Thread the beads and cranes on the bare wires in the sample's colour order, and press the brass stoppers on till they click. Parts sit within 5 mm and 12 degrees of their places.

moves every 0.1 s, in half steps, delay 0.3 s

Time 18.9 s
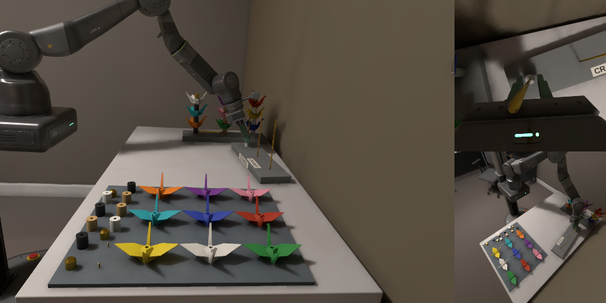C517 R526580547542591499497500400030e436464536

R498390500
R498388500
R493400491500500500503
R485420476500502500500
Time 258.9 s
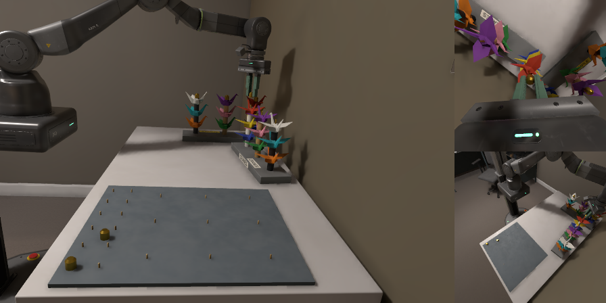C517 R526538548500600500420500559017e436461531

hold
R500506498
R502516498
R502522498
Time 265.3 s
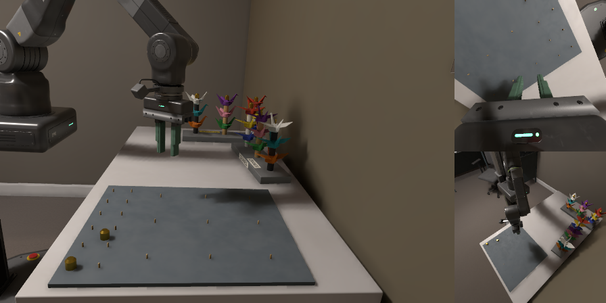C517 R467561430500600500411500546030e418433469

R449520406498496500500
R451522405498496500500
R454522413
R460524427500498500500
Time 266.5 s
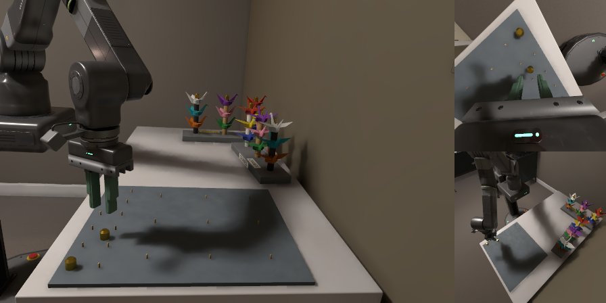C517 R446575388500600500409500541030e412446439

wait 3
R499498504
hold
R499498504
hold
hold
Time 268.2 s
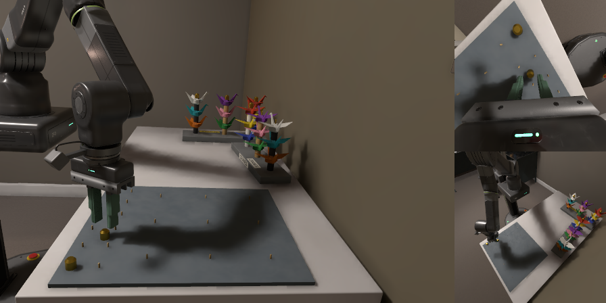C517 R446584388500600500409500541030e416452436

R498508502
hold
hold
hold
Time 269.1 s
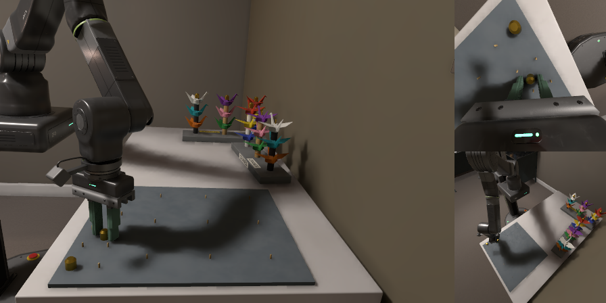C517 R446590388500600500409500541030e417456435

hold
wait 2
R498492502
R498482502
R501466506
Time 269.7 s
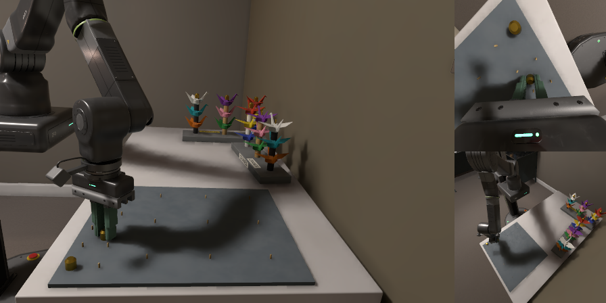C517 R446590388500600500409500541017e417456435

R508446515
R521436534
R534436556500502500500
R546444573
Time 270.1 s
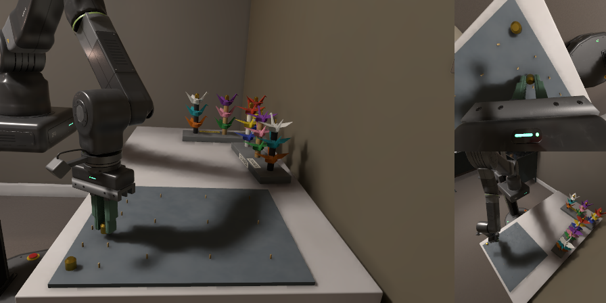C517 R446585389500600500409500541017e416454436

R553454582500504500500
R553464586500504500500
R555468586500504500500
R555468586502504500500
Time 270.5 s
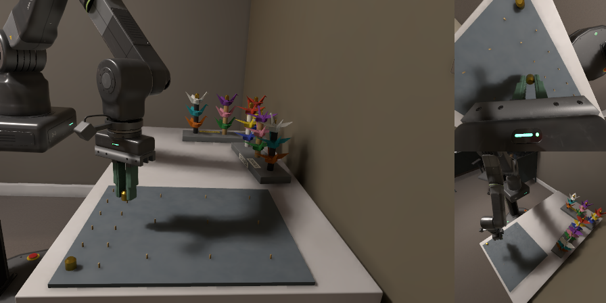C517 R455572401500600500409500542017e416444446

R556468588502504500500
R556468588500504498500
R556468588500504498500
R555466586500506500500
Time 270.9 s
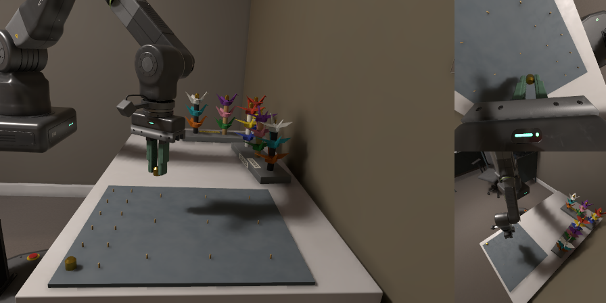C517 R467566419500600500411500545017e419439459

R555466586
R554468586502504500500
R555468586502504500500
R555468586500504500500
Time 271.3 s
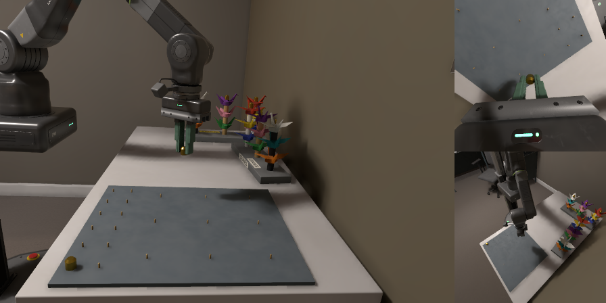C517 R480559438500600499413500549017e422437472

R556470588500504498500
R556468588500504498500
R554468586500506500500
R555468586
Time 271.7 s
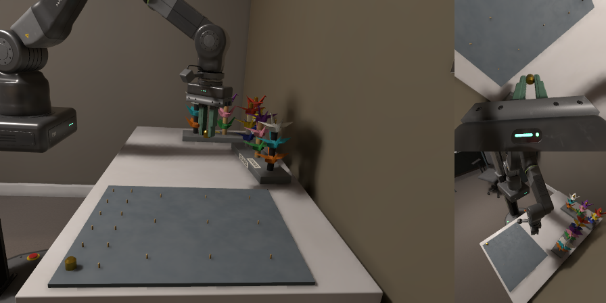C517 R492552456500600500414500551017e424436482

R555468586502504500500
R555468586502504500500
R555468586500504500500
R555468586500504498500
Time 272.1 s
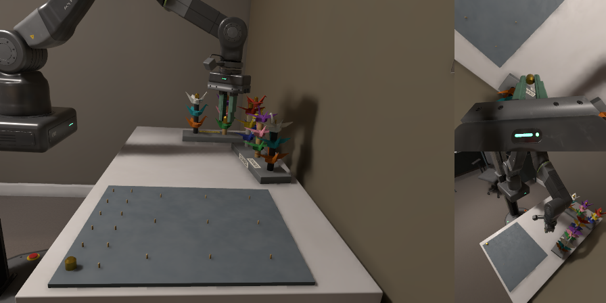C517 R504546475500600499416500554017e427438493

R555470586502504498500
R555472586502504500500
R555476586500504500500
R550484578500504498500
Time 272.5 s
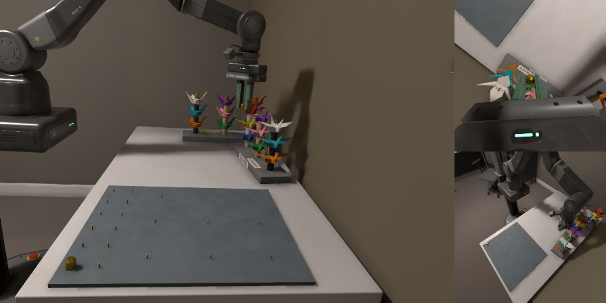C517 R517539493500600500418500557017e431443502

R543494567
R533502550502502500500
R521508534
R511510519
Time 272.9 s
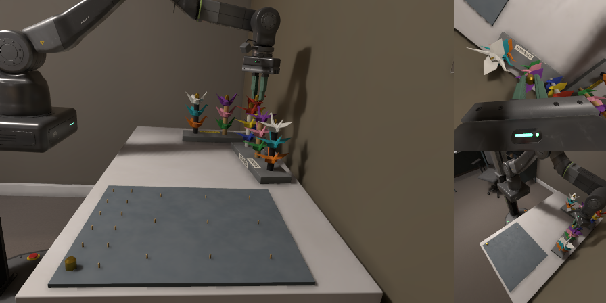C517 R529535511500600500419500559017e437453511

R503510510
R500508502
hold
hold
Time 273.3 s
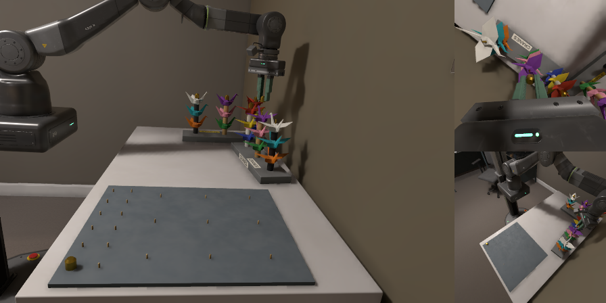C517 R533537518500600500420500560017e441462515

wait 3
R498498498
R498498496
hold
hold
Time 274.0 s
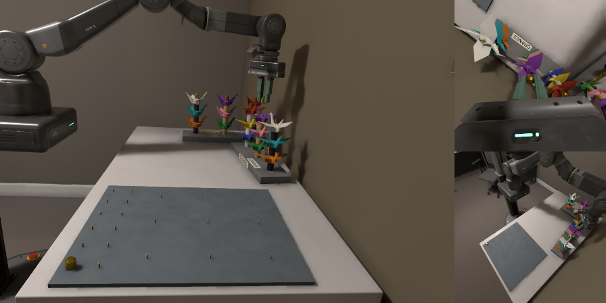C517 R533538518500600500420500560017e442462516

hold
R498506500
R498516498
R498522498
R498522498
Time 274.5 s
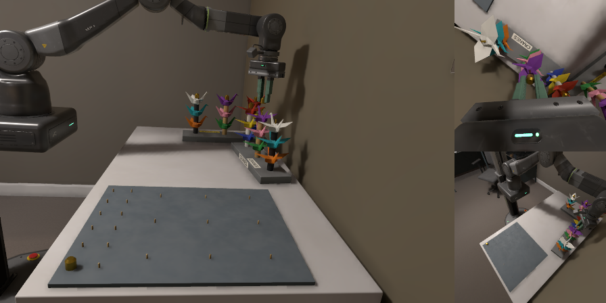C517 R533538518500600500420500560017e442462515

R496518501
R496516501
R498514500
R498514498
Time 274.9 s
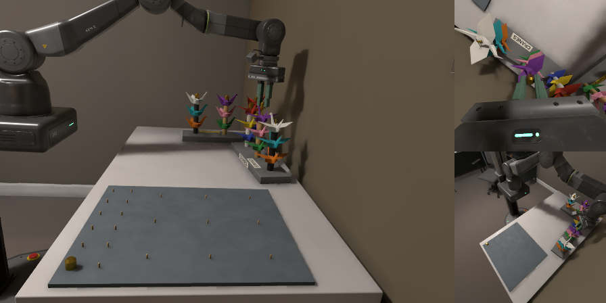C517 R533542517500600500420500560017e442464515

R498512498
R498512498
R498512500
R498514500
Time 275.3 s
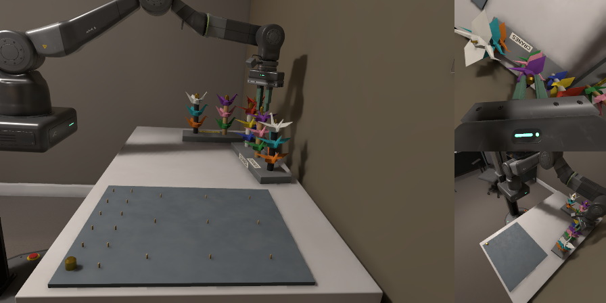C517 R533546517500600500420500560017e443465516

R498518500
R498522500
hold
hold
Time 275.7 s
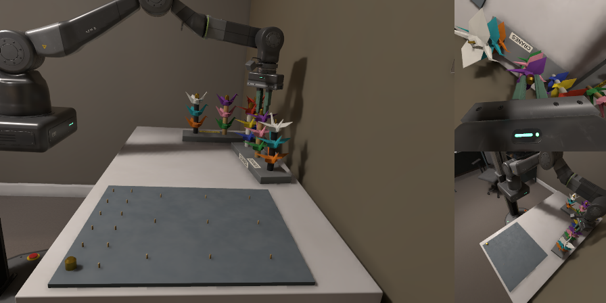C517 R533548517500600500420500560017e443465516

R498510500
R498500500
R498496500
R498494500
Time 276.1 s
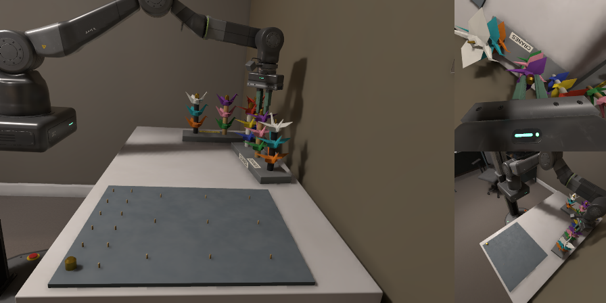C517 R533548517500600500420500560017e444466516

hold
hold
R498494500500500500510
hold
hold
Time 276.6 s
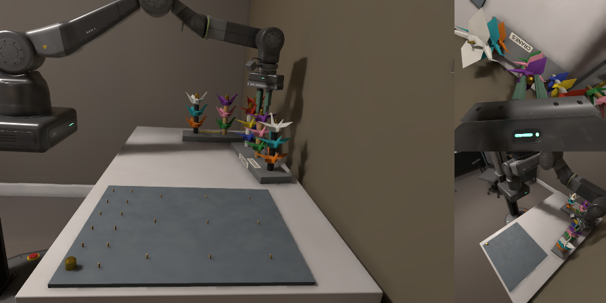C517 R533548517500600500420500560017e443466516

hold
hold
hold
R498494498
R496482499
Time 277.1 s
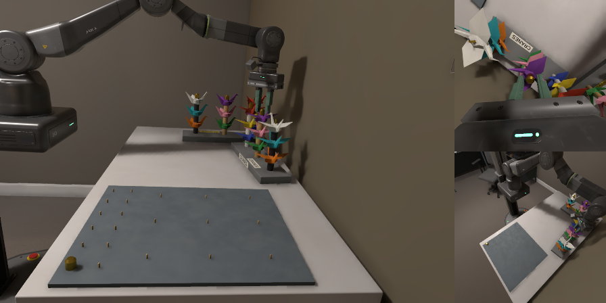C517 R533547518500600500420500560027e443465516

R493468491500500500503
R485454478
R470456455
R453474430498500500500
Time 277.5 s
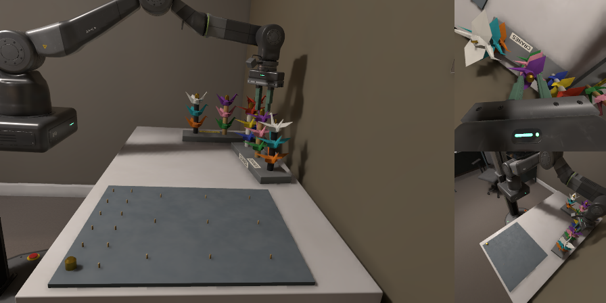C517 R533545517500600500420500560027e443465516

R444496412
R441510407496500502500
R441518405
R441520407496500502500
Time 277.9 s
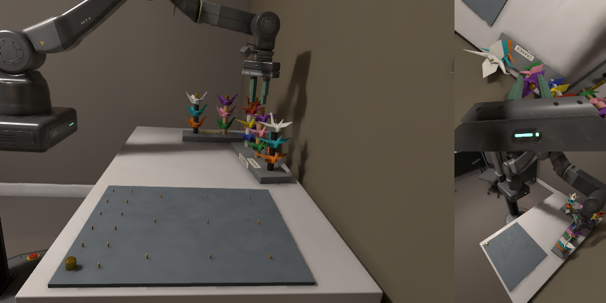C517 R526538506500600499420500560030e438454511

R441518407496500502500
R442518409496500502500
R440520407496500502500
R442520407496500502500
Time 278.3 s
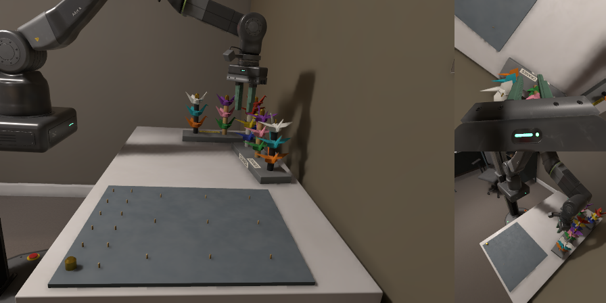C517 R514542486498600497420500560030e432444501

R442520407496500502500
R442518409496500502500
R440520409495500505500
R442520409
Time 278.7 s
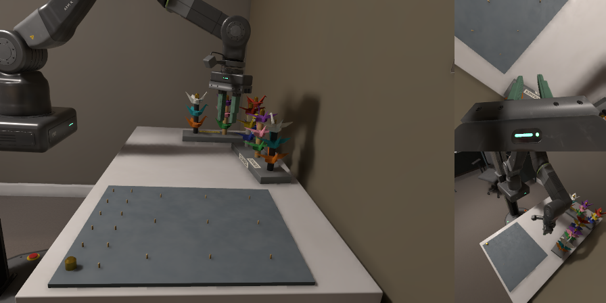C517 R502547465497600495420500560030e428439491

R442518409496500502500
R442518409496500502500
R442520409496500502500
R442520409496500502500
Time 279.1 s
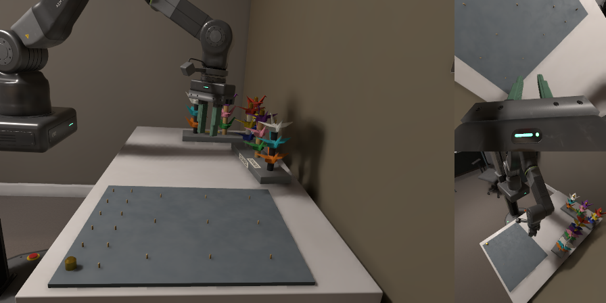C517 R489551446494600493420500560030e425437482

R440518409496500502500
R442518409494500503500
R442520409
R442520409496500502500
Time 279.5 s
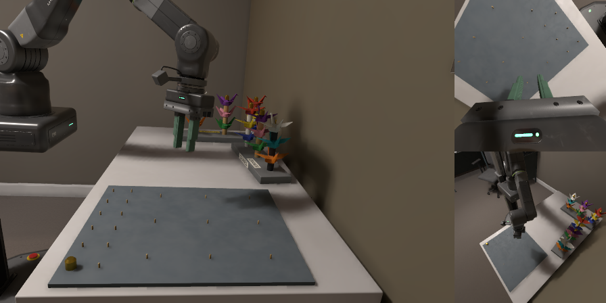C517 R477556425492599491420500560030e422437471

R440520409496500502500
R442518409494500503500
R442518411
R442520411496500502500
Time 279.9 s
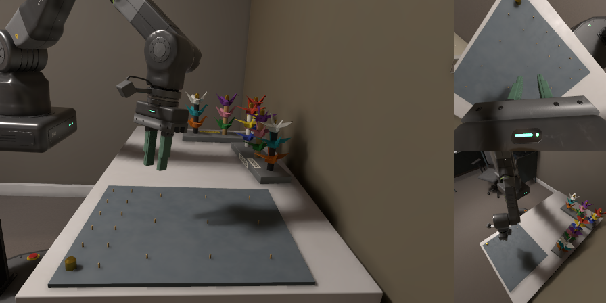C517 R464561405490599488420499560030e420439459

R442520409496500502500
R442520411496500502500
R447522418496500501500
R455524431496500501500
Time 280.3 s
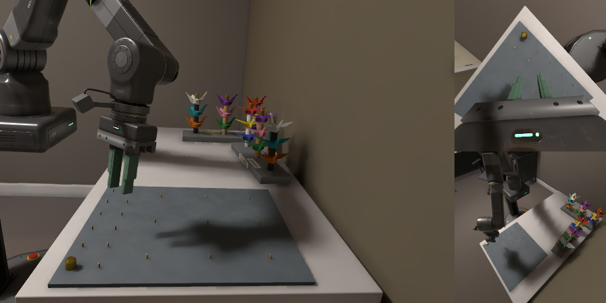C517 R452565385489598486420499560030e416443447

R465524448
R478524469
R488518483
R493512495
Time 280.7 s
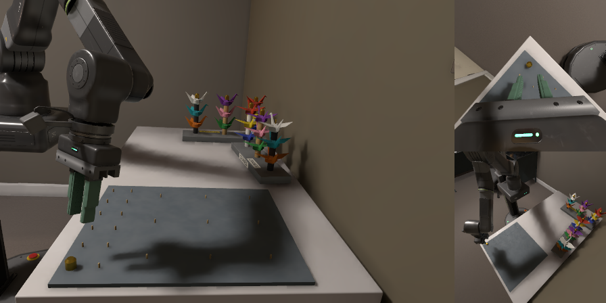C517 R442571368488598484420500560030e412449436

R496506501
R498502502
hold
hold
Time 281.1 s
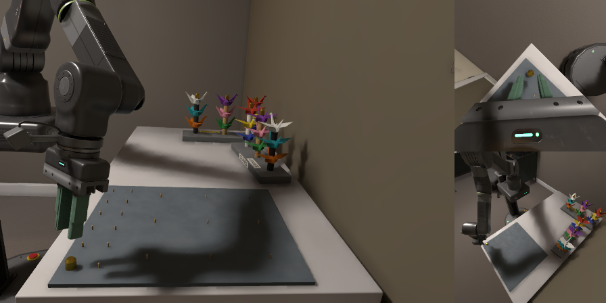C517 R440575365488598484420500560030e412453432

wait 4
R499498504
hold
hold
hold
R498504500
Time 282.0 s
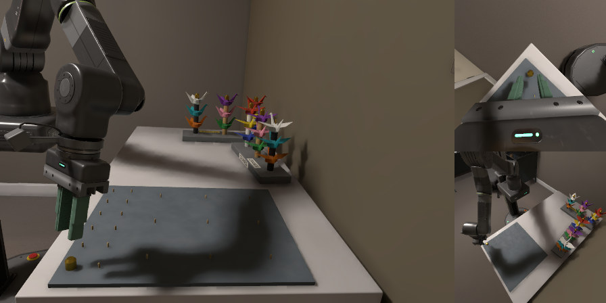C517 R440575365488598484420500560030e412453432

R498514500
R500532500
R500544500
R498546502
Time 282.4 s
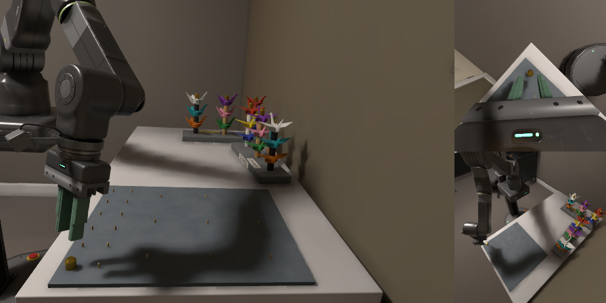C517 R440576365488598484420500560030e412453431

R498536502
R498528502
R498522500
R498516500
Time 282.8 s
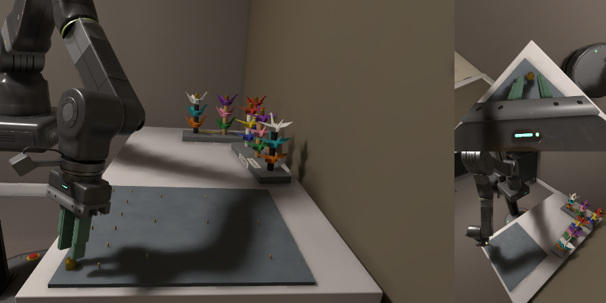C517 R440585365488598484420500560030e415459429

R498508502
hold
R498498502
hold
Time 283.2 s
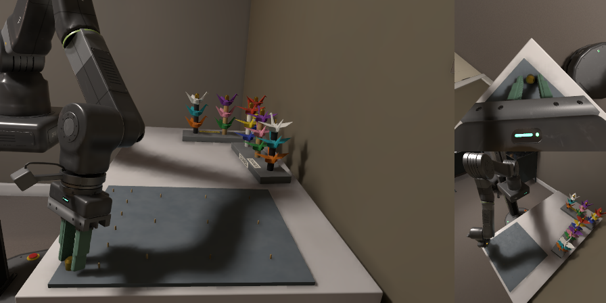C517 R440590365488598484420500560030e416463428

hold
R498498502500500500470
hold
hold
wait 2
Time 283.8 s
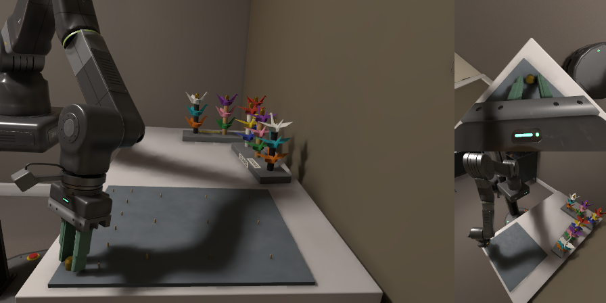C517 R440590365488598484420500560029e416463428

hold
R498492500
R498480500
R503462508
R512442519
R527432539500494500500
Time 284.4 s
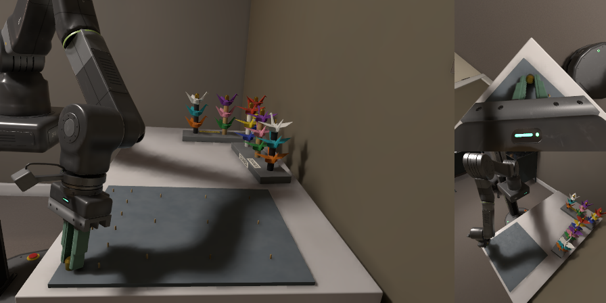C517 R440589365488598484420500560017e416463428

R544436561500484502500
R558448575500478500500
R565460582500474500500
R568466586500472500500
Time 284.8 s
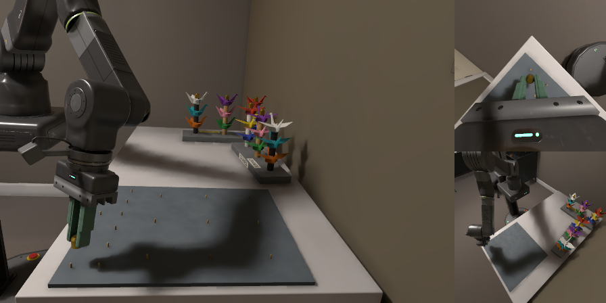C517 R443579369488598483419500558017e415455433

R568470588500472500500
R568468586500472500500
R566470586500472500500
R568468586502472500500
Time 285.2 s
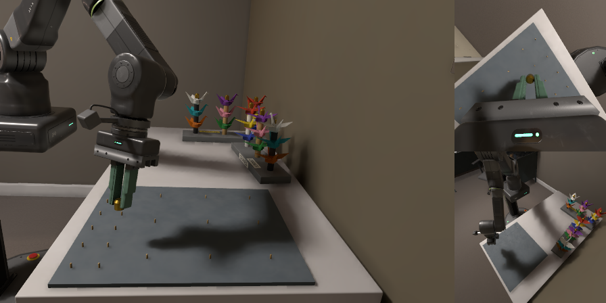C517 R457570386491598481409500542017e419447446

R568470586502472500500
R568468586500472498500
R566468586500472498500
R568468586500472500500
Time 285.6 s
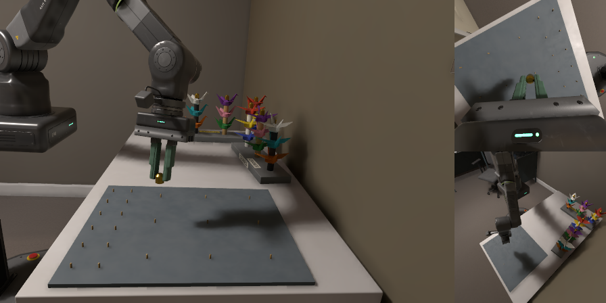C517 R472563404495598480402499522017e423443459

R568470586500472500500
R568470588502472500500
R568470586502472500500
R568470586500472500500
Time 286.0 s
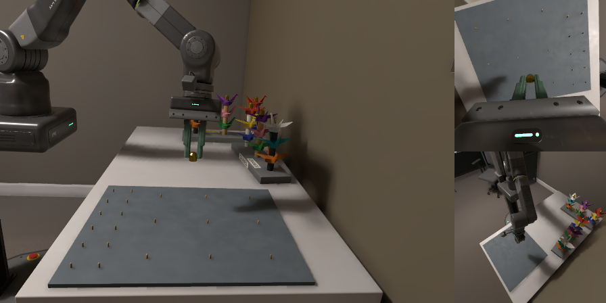C517 R487557423499598479400500501017e426441471

R566470588500472498500
R566470588500472498500
R568470586500472500500
R568470586500472500500
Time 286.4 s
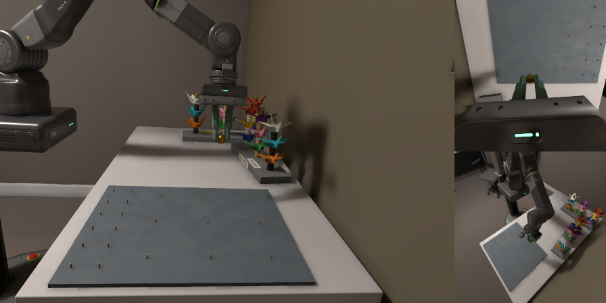C517 R502551441503598479402499480017e429441482

R568470586502472500500
R568468586502472500500
R568468586500472500500
R561474583500476498500
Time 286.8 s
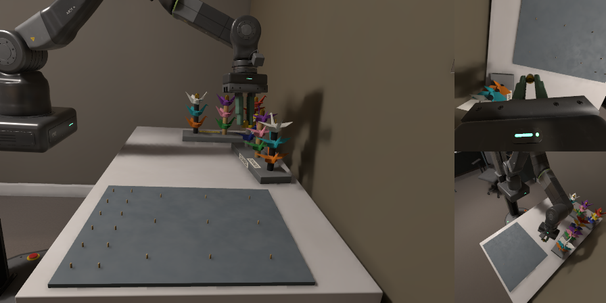C517 R517545460508598480408499460017e433445492

R554480574500482498500
R544486557502488500500
R531494538502494500500
R517500522
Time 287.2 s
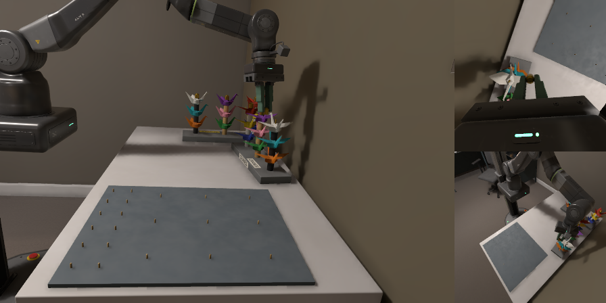C517 R532539478511598483418499443017e438452500

R507504511
R501504506
hold
R498498500
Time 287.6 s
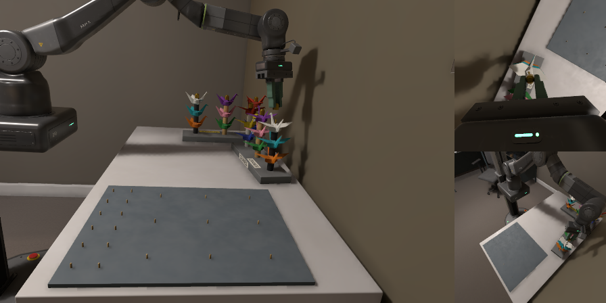C517 R539537488512598484421500438017e442459505

hold
hold
hold
hold
R496500499
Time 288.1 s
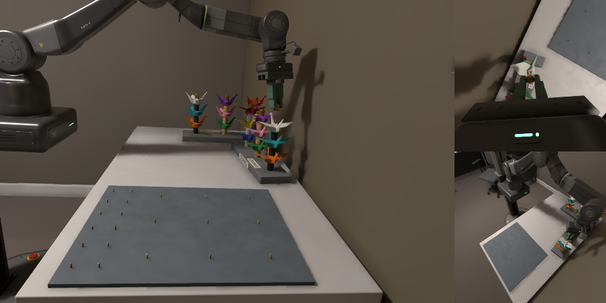C517 R540538488512598484421500438017e442460505

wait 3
R499504496
R503512492
R501520492
R499522496
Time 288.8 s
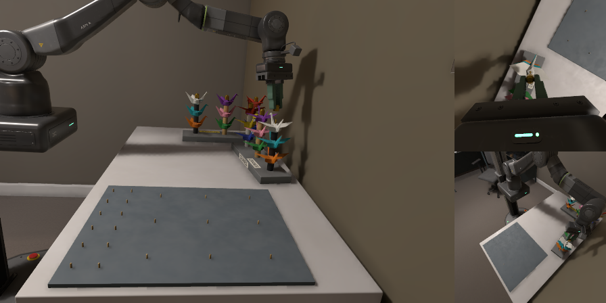C517 R539538488512598484421500438017e442460505

R498518500
R498514500
R498512500
R498512500
